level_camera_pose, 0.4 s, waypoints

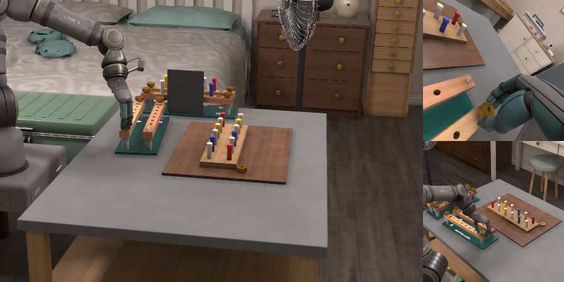R -211 581 1723, 0 100 1, 29 1 -96, 25, tips 13 19 105, 18 56 105, 3 57 106. Base. Camera 662, 1 34 94, 100 -2 0
R447645681500600501529501404025t500500500i500500500m500500500 B500500500

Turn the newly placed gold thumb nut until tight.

R447645681500600500597500475028t499499500i500502500m500503500
